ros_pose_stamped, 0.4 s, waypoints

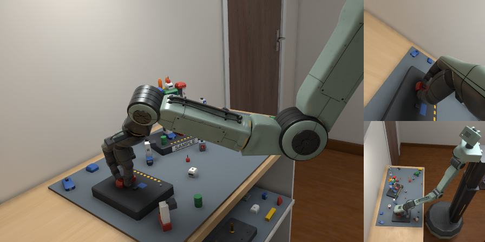R 621 306 57, 3 -1 -100, 99 -12 3, 11, tips 19 33 149, 21 73 150, 8 54 76, -14 51 68. Base. Camera 34 723 476, 60 -71 -36, -78 -62 -8
pose: {position: {x: 0.6207, y: 0.3061, z: 0.0573}, orientation: {x: 0.749, y: 0.663, z: 0.009, w: 0.014}}
gripper: {position: 0.0110}
thumb: {thumb_x: 0.0189, thumb_y: 0.0334, thumb_z: 0.1485}
index: {index_x: 0.0211, index_y: 0.0730, index_z: 0.1499}
middle: {middle_x: 0.0079, middle_y: 0.0540, middle_z: 0.0760}
ring: {ring_x: -0.0140, ring_y: 0.0506, ring_z: 0.0676}
base: {forward: 0.0000, left: 0.0000, turn_left: 0.000}

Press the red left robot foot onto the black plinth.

pose: {position: {x: 0.6205, y: 0.3058, z: 0.0433}, orientation: {x: 0.749, y: 0.663, z: 0.008, w: 0.014}}
gripper: {position: 0.0000}
thumb: {thumb_x: 0.0229, thumb_y: 0.0583, thumb_z: 0.1405}
index: {index_x: 0.0251, index_y: 0.0498, index_z: 0.1408}
middle: {middle_x: 0.0079, middle_y: 0.0540, middle_z: 0.0759}
ring: {ring_x: -0.0141, ring_y: 0.0516, ring_z: 0.0676}
